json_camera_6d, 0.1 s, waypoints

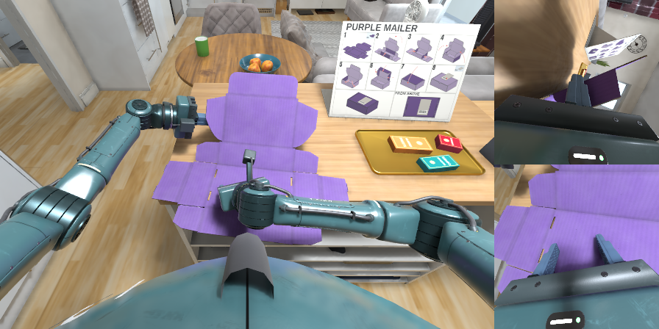R -26 56 600, -21 -9 97, 96 -21 19, 70. L -86 -130 669, 90 -2 45, 31 -70 -64, 0. Base. Head 0 49. Camera 1366, 0 -66 -75
{"right": {"position": [-0.026, 0.056, 0.600], "rotation": [-0.190, -0.974, -0.127, 0.960, -0.211, 0.186], "gripper": 0.070}, "left": {"position": [-0.086, -0.130, 0.669], "rotation": [-0.323, -0.712, 0.624, 0.308, -0.702, -0.642], "gripper": 0.000}, "base": [0.000, 0.000, 0.000], "head": [0.001, 0.849]}

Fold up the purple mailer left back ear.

{"right": {"position": [-0.024, 0.065, 0.608], "rotation": [-0.190, -0.978, -0.089, 0.961, -0.204, 0.185], "gripper": 0.070}, "left": {"position": [-0.083, -0.128, 0.624], "rotation": [-0.197, -0.732, 0.653, 0.319, -0.677, -0.663], "gripper": 0.000}, "base": [-0.001, 0.000, 0.000], "head": [0.003, 0.849]}
